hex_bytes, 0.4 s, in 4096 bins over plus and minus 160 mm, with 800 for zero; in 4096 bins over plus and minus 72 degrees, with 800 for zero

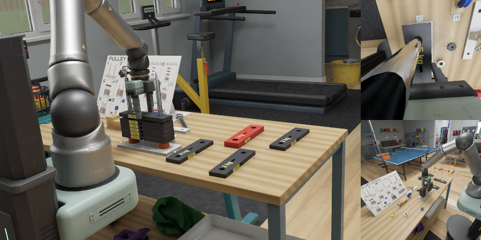R -159 387 1427, 2 100 -8, 59 6 80, 55. Base. Camera 1294, -3 28 96, 100 9 0

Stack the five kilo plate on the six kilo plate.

8058038427FC8007FB983800800800
